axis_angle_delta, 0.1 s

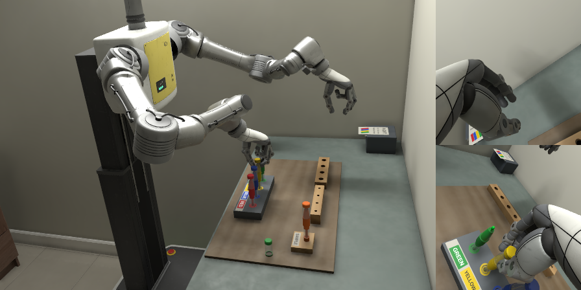R 486 -136 136, 0 0 -100, 86 51 0, 13, tips 16 34 134, 26 63 135, 7 64 133, -11 47 60. L 740 61 258, 0 0 -100, -100 0 0, 28, tips 15 -29 134, 26 -72 136, 7 -73 135, -11 -44 71. Camera 770 -1354 793, -29 86 -42, 95 28 -10

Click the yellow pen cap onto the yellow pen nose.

right position: -0.1 -0.1 0.4; rotation: -0.33 0.92 -0.21 0.3; gripper: 1.4; thumb: 0.0 0.1 0.0; index: 0.0 0.0 0.0; middle: 0.0 0.2 0.0; ring: 0.0 0.0 0.0
left position: 0.1 0.0 0.0; gripper: 2.8; thumb: 0.0 0.0 0.0; index: 0.0 0.0 0.0; middle: 0.0 0.1 -0.1; ring: 0.0 0.0 0.0
